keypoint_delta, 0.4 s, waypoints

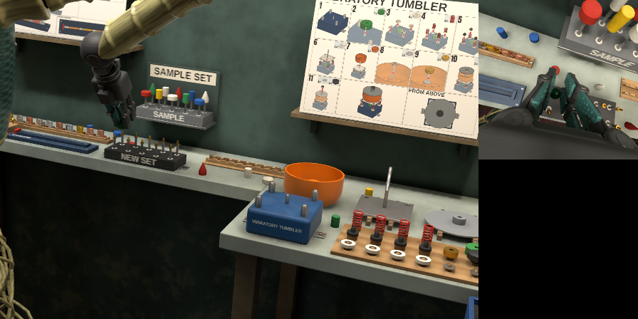R -271 419 1635, 19 82 54, 94 0 -33, 18. Camera 520, 2 30 95, 100 -8 0

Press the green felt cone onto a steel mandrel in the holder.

R501509501518500495483500507
